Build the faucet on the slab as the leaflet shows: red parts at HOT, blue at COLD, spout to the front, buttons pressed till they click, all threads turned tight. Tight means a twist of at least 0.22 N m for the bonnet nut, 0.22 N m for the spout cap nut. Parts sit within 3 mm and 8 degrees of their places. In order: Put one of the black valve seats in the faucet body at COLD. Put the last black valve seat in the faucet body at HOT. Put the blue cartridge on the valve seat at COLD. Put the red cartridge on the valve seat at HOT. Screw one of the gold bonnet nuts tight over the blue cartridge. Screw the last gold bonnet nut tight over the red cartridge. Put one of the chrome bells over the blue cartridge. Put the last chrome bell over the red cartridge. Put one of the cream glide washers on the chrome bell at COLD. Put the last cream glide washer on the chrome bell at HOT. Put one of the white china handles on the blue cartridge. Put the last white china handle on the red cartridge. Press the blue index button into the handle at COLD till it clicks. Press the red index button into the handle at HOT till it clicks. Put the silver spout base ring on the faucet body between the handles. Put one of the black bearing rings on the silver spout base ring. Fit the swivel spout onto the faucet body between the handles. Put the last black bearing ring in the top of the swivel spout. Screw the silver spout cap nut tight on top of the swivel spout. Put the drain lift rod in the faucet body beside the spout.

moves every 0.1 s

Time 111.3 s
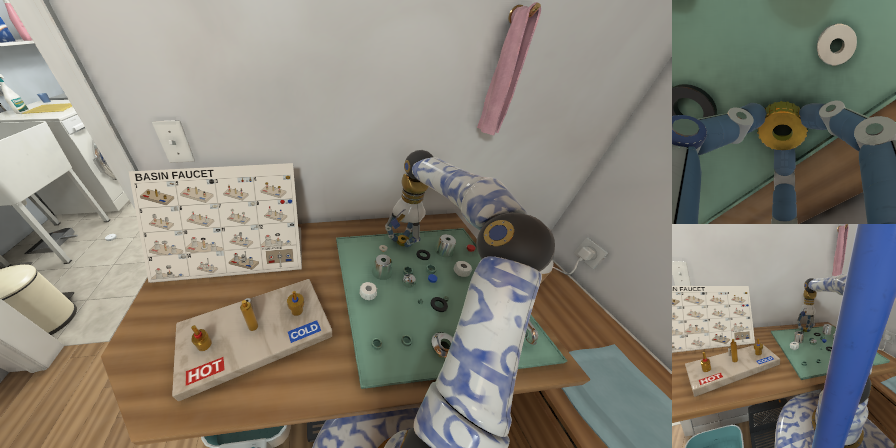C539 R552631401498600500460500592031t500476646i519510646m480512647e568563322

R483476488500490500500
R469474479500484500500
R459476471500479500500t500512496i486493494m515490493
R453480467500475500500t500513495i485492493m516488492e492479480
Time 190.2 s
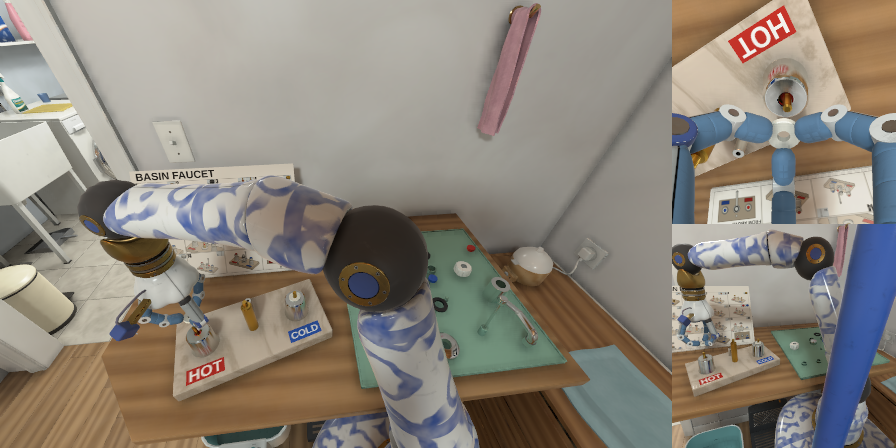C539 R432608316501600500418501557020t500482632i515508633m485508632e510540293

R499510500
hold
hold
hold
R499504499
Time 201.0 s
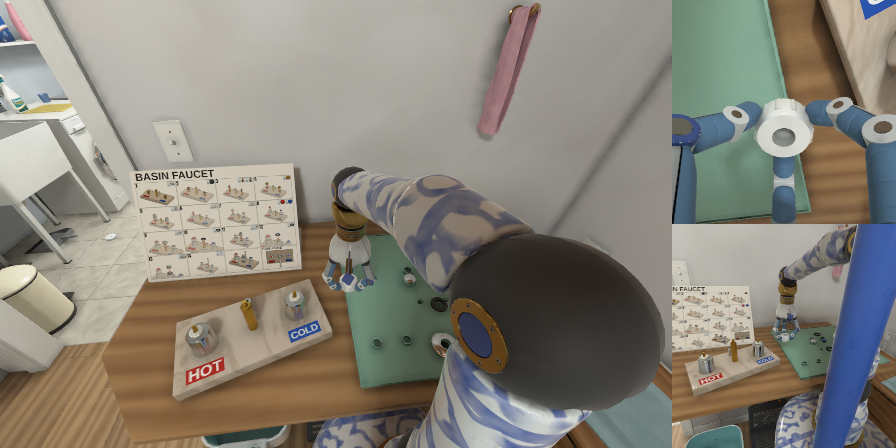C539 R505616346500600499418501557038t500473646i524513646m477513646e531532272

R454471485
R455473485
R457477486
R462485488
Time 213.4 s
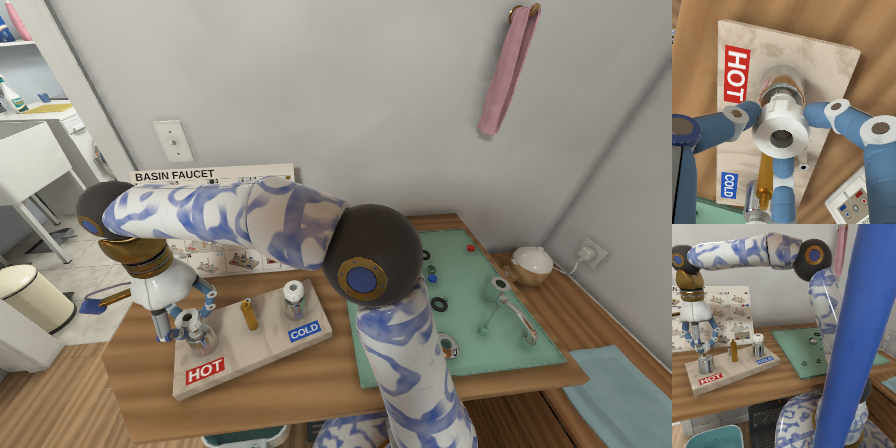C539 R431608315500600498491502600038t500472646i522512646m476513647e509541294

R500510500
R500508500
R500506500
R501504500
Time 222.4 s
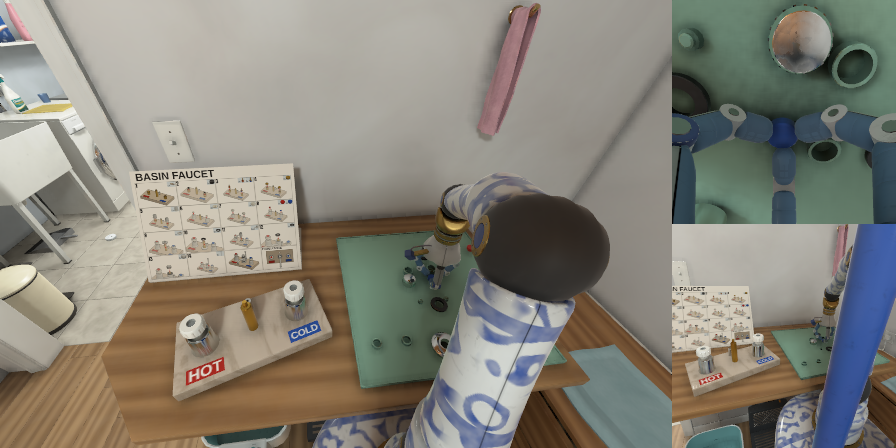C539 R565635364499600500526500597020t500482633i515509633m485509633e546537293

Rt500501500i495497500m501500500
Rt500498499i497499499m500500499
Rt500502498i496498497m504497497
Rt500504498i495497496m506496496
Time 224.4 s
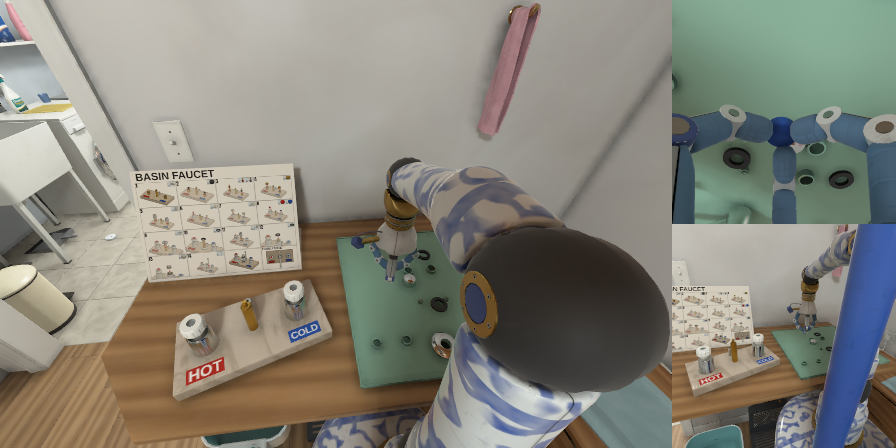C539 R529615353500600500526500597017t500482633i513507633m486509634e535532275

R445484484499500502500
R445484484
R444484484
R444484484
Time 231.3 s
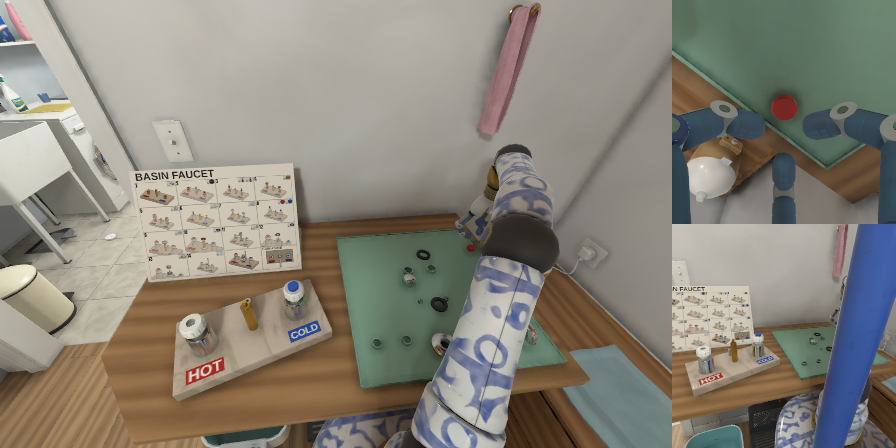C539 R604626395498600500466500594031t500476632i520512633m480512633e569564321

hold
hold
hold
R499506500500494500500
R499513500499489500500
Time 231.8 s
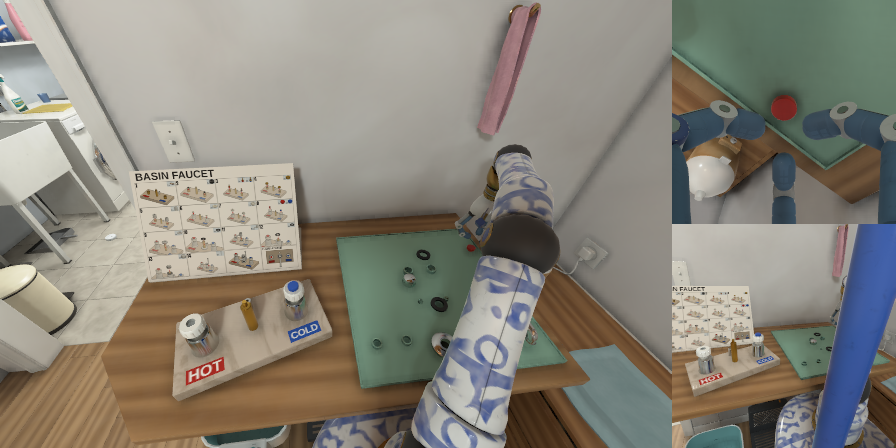C539 R603627395498600500462499593031t500476632i520512633m480512633e569563321

R499517501499488500500
R499519501500490500500
R499516500
R500510500
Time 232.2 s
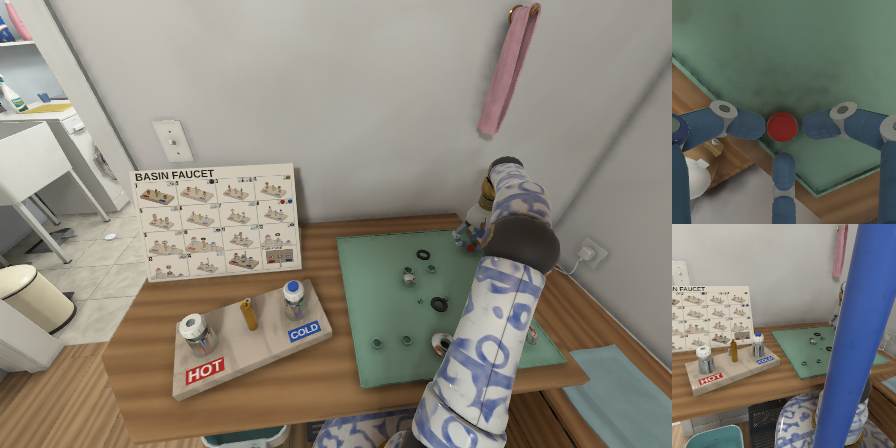C539 R603634395498600499450500587031t500476632i520512633m480512633e570564322

R500505500
R500501499500499500500
hold
Rt500503500i497498500m503498500
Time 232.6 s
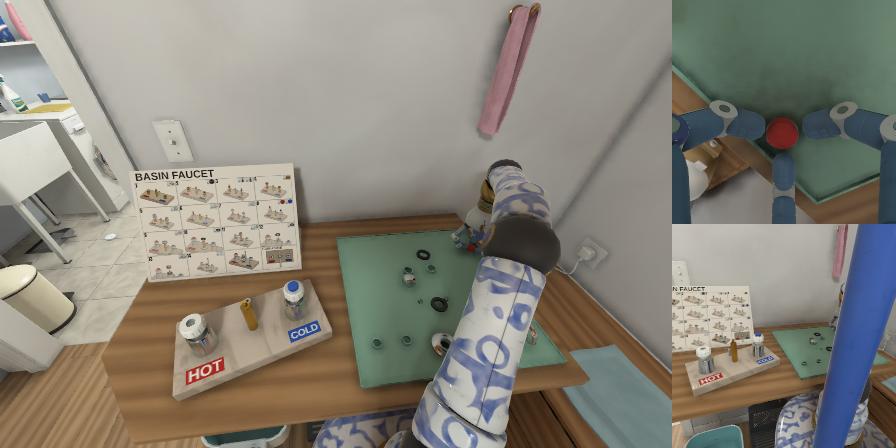C539 R603635395498600499450500586031t500476632i520512633m480512633e570564321

Rt500505500i495497500m505497500
Rt500505500
Rt500504500i495497499m505497499
Rt500503500i495497499m505497499
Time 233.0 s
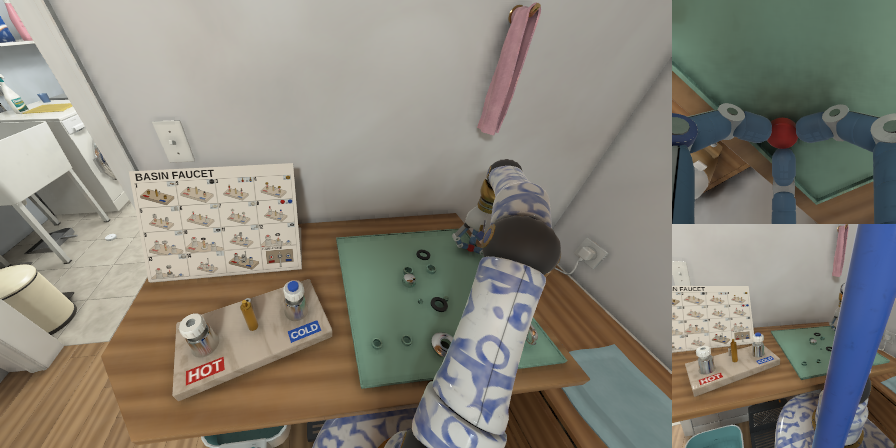C539 R603635395498600499450500586020t500482632i515509633m484509633e570564321

Rt500503500m505497500
Rt500499500i496498500m499500500
Rt500501498i498499498m503499498
Rt500503497i495497496m505497496
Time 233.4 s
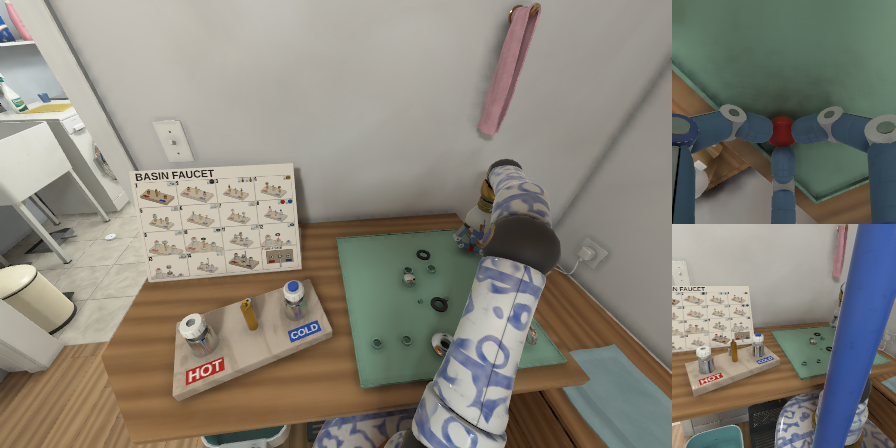C539 R603635395498600499450500586017t500482633i513507633m485508633e570564321

Rt500503498
hold
hold
R497493499
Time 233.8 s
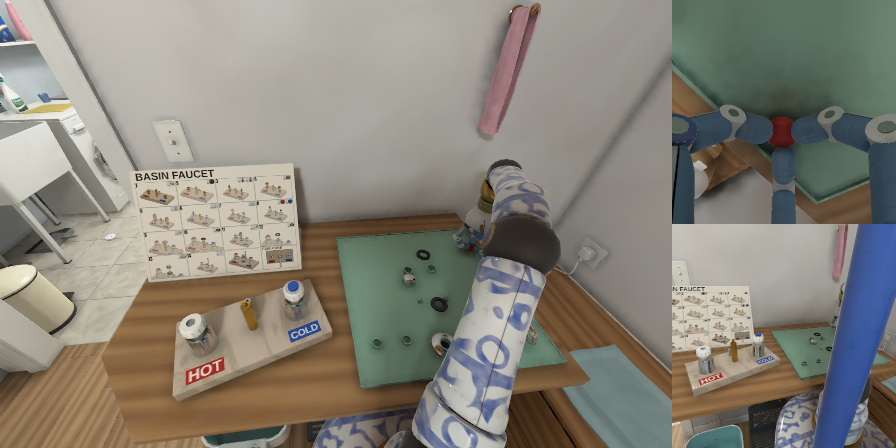C539 R603635395498600499450500586017t500482632i513507632m486508633e570564321

R492486497500499500500
R477482490500496500500
R462481484500493500500
R451482479500491500500
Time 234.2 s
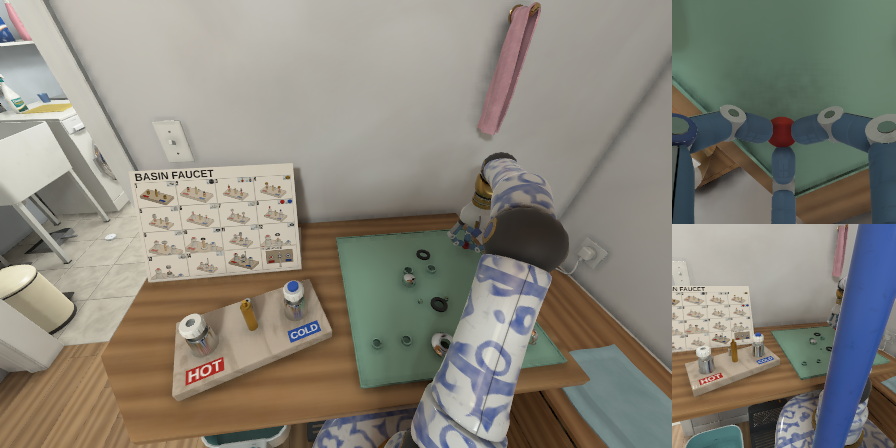C539 R596630392498600499446500584017t500482632i513507632m486508633e564555315

R447484477500490500500t500504498i494497496m507497496
R446486476500489501500t500505497m507496495
R444486475500487501500i493497495
R444487476499487501500
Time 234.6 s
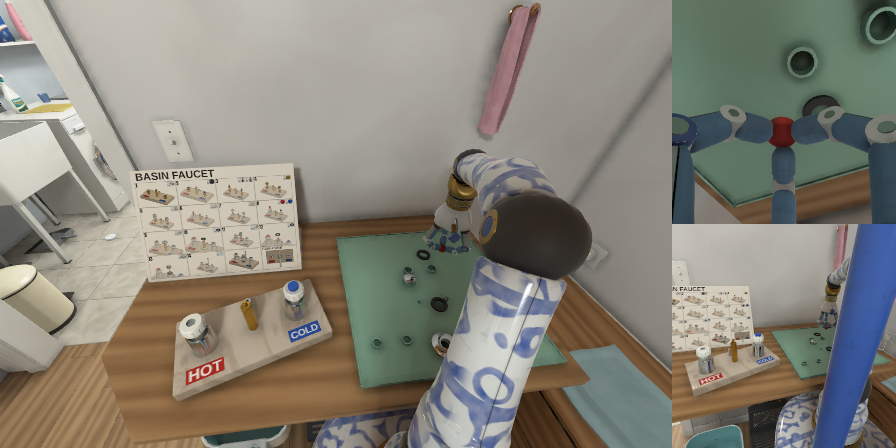C539 R571622380499600500432499573017t500482632i513507632m486508633e553542302

R444487476499486501500
R444487476499486501500m508496495
R444487476499485501500
R444487476499485501500
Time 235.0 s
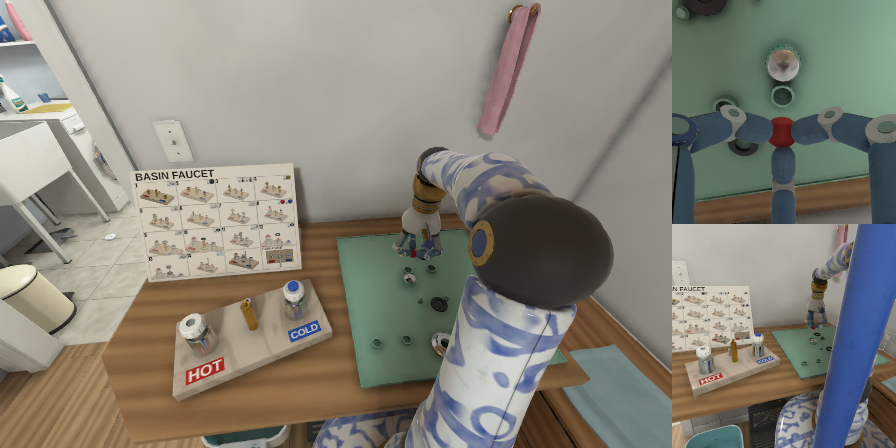C539 R547617369499600500418499557017t500482632i513507632m486508633e543535290

R444487476500484500500
R443486476500484500500
R444487477499484501500
R445487477499484501500
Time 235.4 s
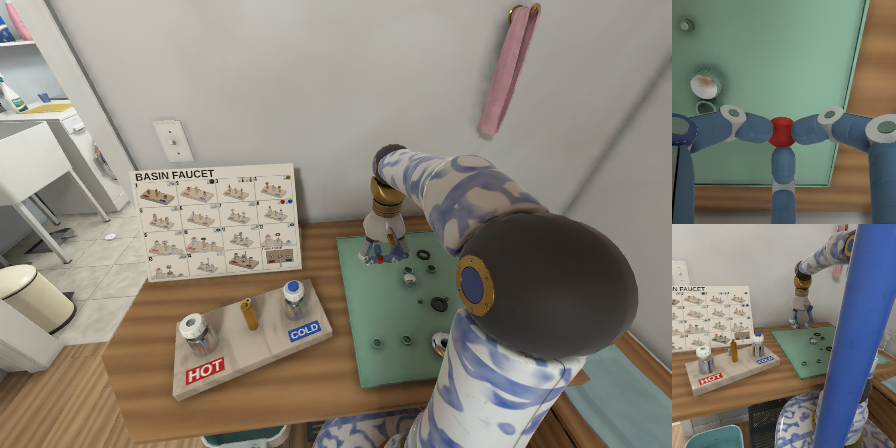C539 R523611358500600500407500537017t500482632i513507632m486508633e535532279

R443487476499484501500
R443487476499484501500
R443487476500484501500
R443487476500484501500
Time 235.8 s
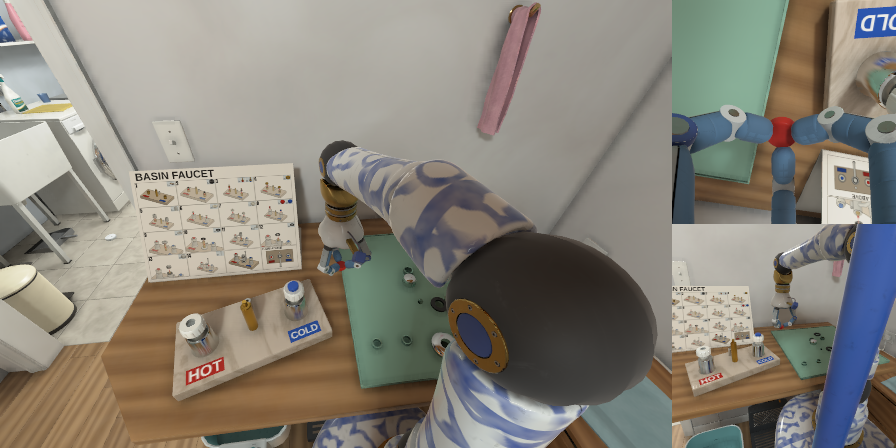C539 R499606347500600500401500514017t500482632i513507632m486508633e531532273

R444486476499484501500
R444487477499485501500
R443487476500485501500
R443487476500486501500
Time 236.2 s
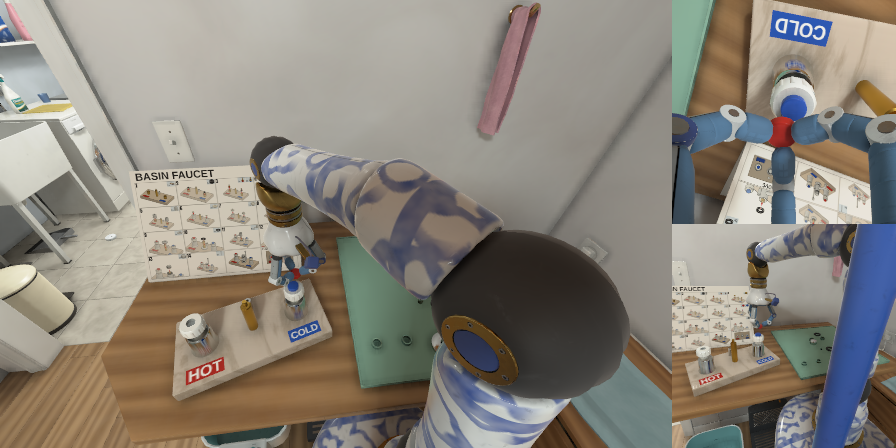C539 R478601338500600500400500494017t500482632i513507632m486508633e529532275

R444487476500487501500
R443488476500487501500e489506530
R443490476499487501500
R444494477499489502500
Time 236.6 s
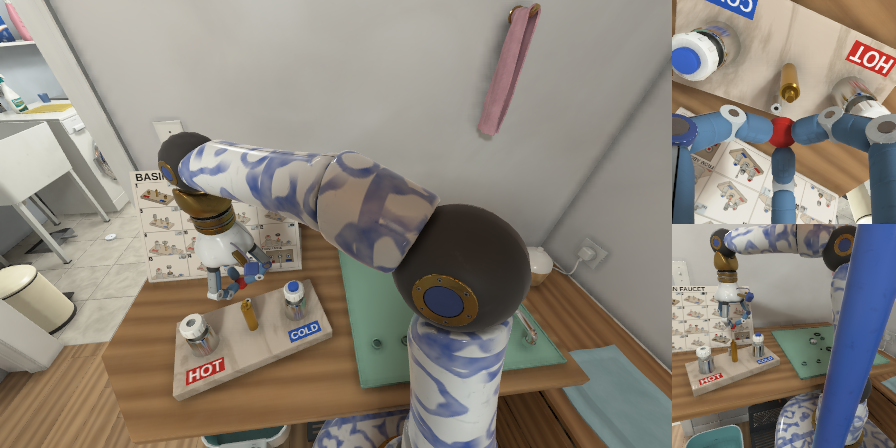C539 R451595326500600500404500471017t500482632i513507632m486508633e523535287

R445499477500490502500
R454509480500491501500
R467517486500493501500
R481519493500496501500i494497496
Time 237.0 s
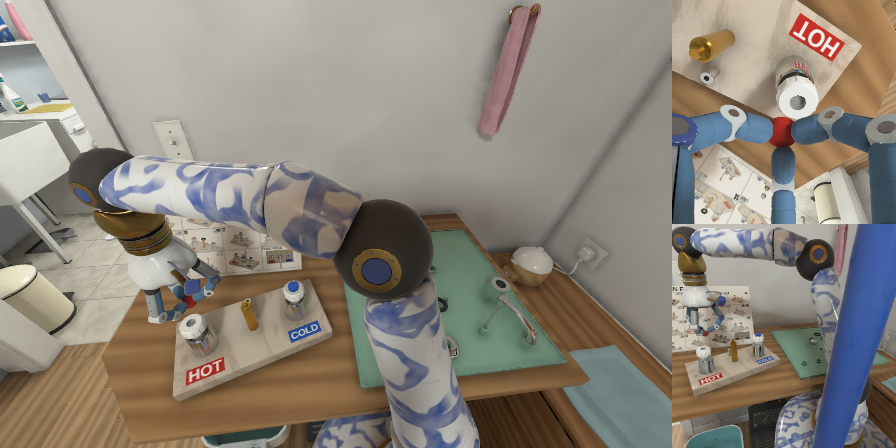C539 R432598317500600499409500459017t500482632i513507632m486508633e511541296

R493516498500498501500
R499510500
hold
hold
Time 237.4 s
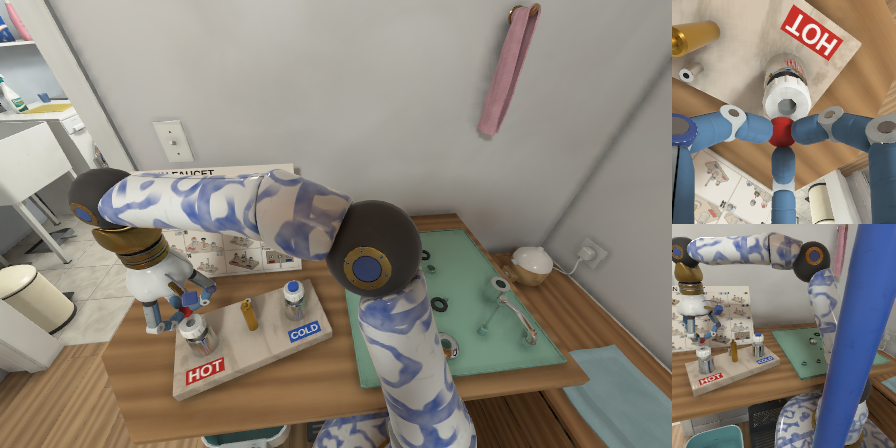C539 R430603316499600499409499457017t500482632i513507632m486508633e510542297

hold
R501503498
R501506497
R501507497499500499500
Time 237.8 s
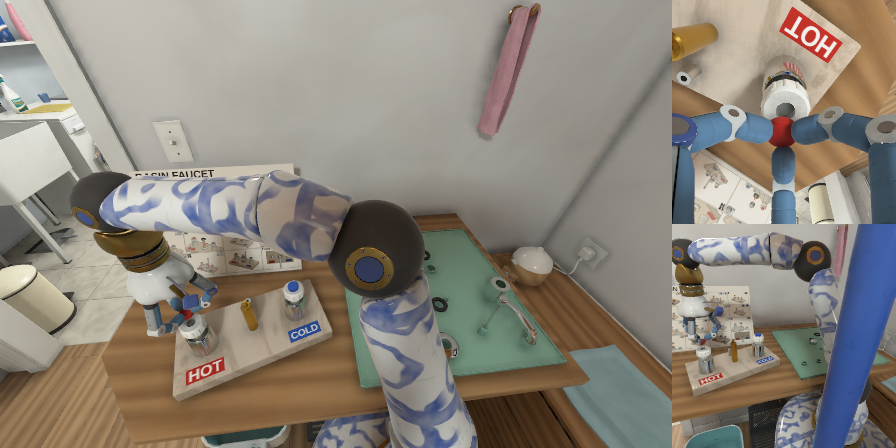C539 R431604315499600499410499457017t500482632i513507632m486508633e511541297

R501507497
hold
hold
hold
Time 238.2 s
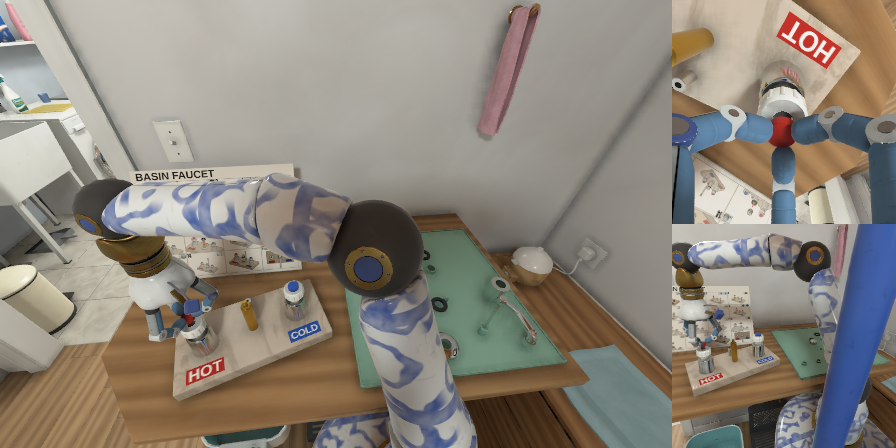C539 R431606315500600499409499458017t500482632i513507632m486508633e510542297

R500500500
hold
R500503500
R500506500
R500508500
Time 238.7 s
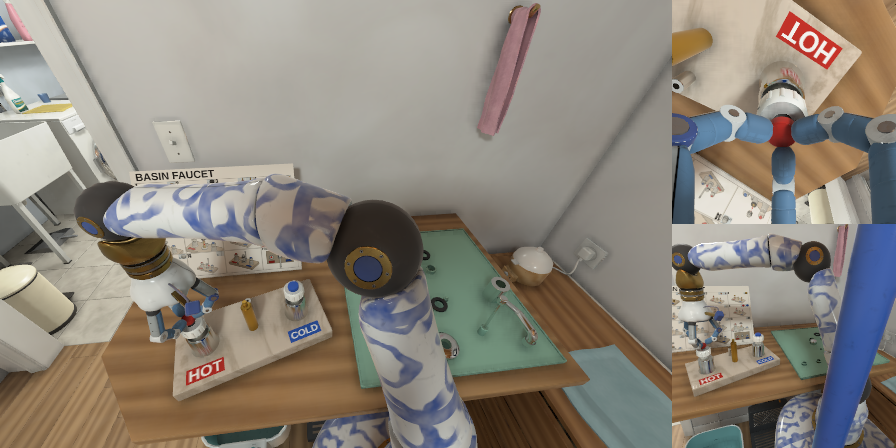C539 R431608315500600499409499458017t500482632i513507632m486508633e510542297

R500508500
R500507500
R500506500
R500506500
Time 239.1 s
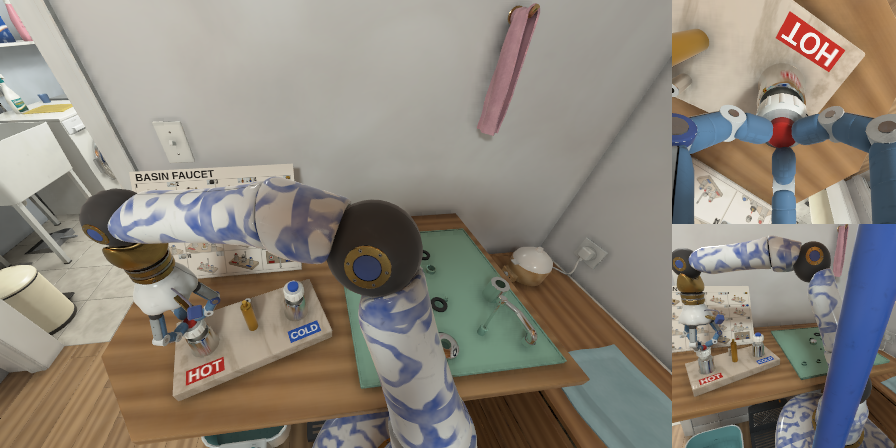C539 R431610315500600499409499458017t500482631i513508632m486508632e510542298

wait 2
R500502500i494497498
R500500500t500504499i495498499m506496497
Rt500501499i498499499m502499499
Rt500499500i500500499m499500500
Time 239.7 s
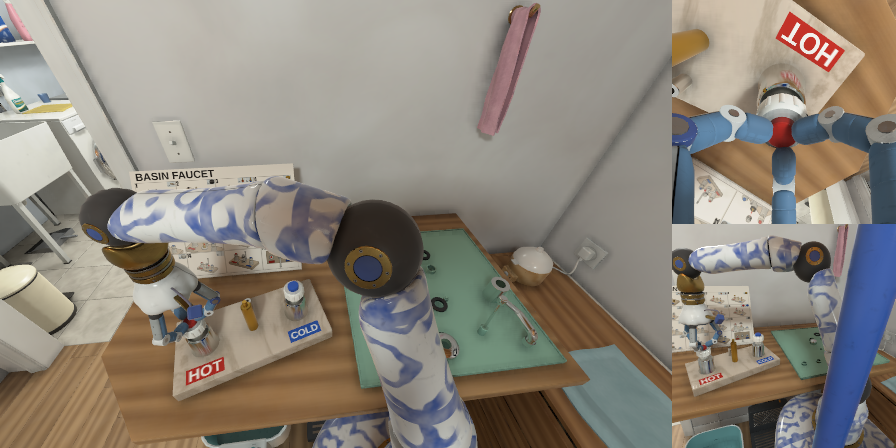C539 R431609314500600499409499458017t500482632i513507632m486508632e510542298

Rt500498499i501501499m499501499
Rt500498500i502501500m498501500
Rt500497500i503502500m497502500
Ri504502500m497502500
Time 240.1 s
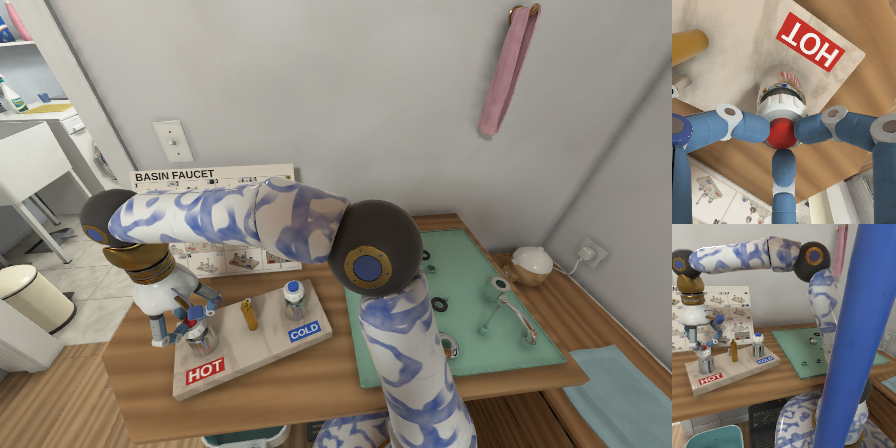C539 R431610314500600499409499458021t500480631i515508632m484509632e510542298

R500499500t500498501i504502501m497502501
Ri503502501
hold
hold
hold
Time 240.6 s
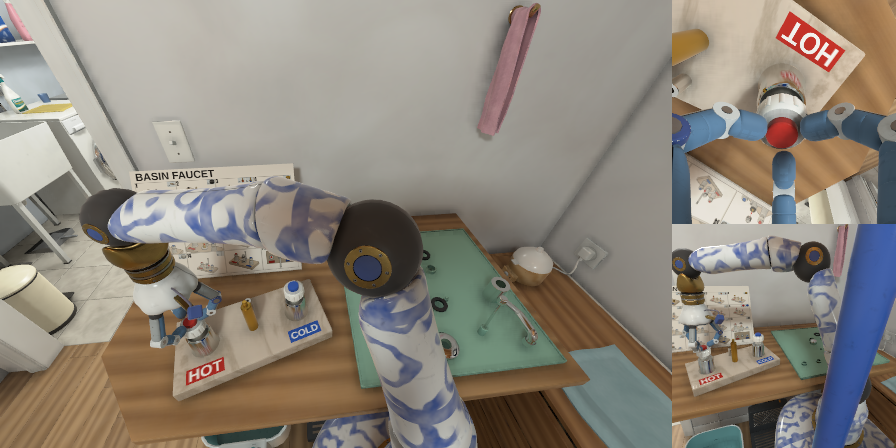C539 R431610315500600499409499458028t500478632i519511632m481511633e510542298

R503492500500503500500
R509485500500507500500t500498500i502501500m498501500
R525484500500515500500t500492500i507504500m493504500
R543489501500524500500t500491501i508504500m492505500
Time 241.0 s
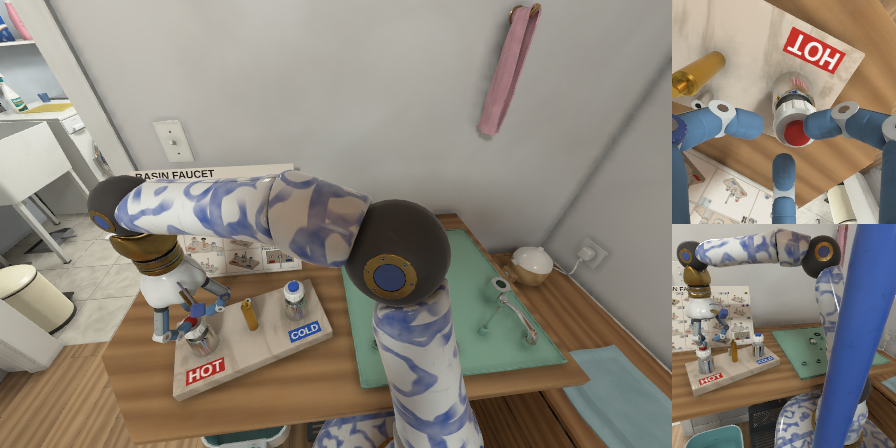C539 R438604315500600499404499473036t500473633i522513632m478513633e515539293

R557494501500532500500t500494500
R563500502500539499500i503502500m497502500
R564505501500544499500
R565507501499547499500
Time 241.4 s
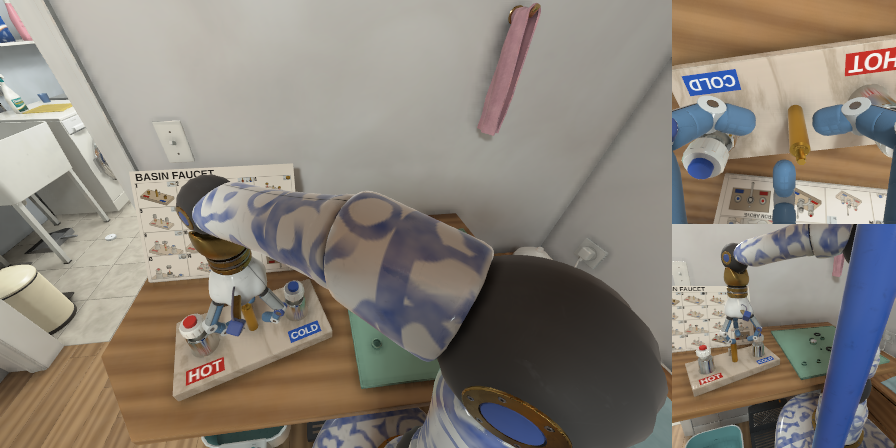C539 R465605316499600500405499532046t500469632i527515632m473516633e527532268

R564507501499549499500
R563507501500550499500
R564507501500551499500e494508455
R563507501500551499500
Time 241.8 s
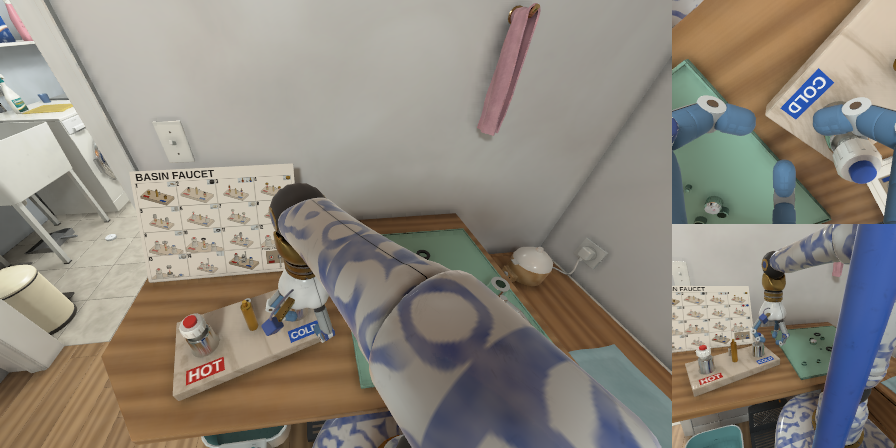C539 R491608317499600500452499588046t500469632i527516632m473516633e528533246

R561508501500552499500
R561508501500551499500
R562508501500551499500e490505489
R564508501500551499500e494502496
